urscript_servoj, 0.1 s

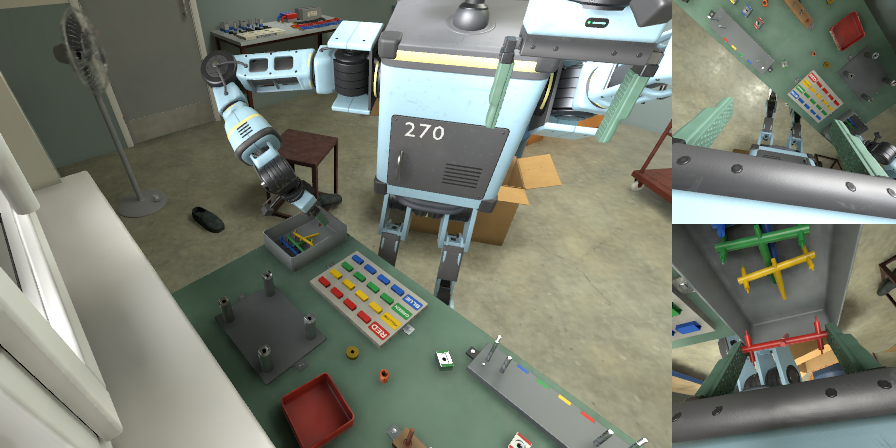R joints 92 84 -122 132 91 -67 73, 154 -323 867, -44 25 -86, -51 -86 1, 91. L joints 133 16 -82 66 -67 115 -122, 474 98 1338, -1 0 -100, 0 -100 0, 110. Torso joints 494. Base. Camera 921 -23 1509, -74 -22 -64, -29 96 1
servoj([1.6143, 1.4582, -2.1206, 2.3007, 1.5944, -1.1660, 1.2742]) # right
rq_move(44) # right
servoj([2.3274, 0.2763, -1.4311, 1.1605, -1.1778, 2.0138, -2.1302]) # left
rq_move(0) # left
set_torso([0.494])
set_base([0.000, 0.000, 0.0000])

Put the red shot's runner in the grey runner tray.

servoj([1.6009, 1.4464, -2.1256, 2.2881, 1.5864, -1.1487, 1.2723]) # right
rq_move(81) # right
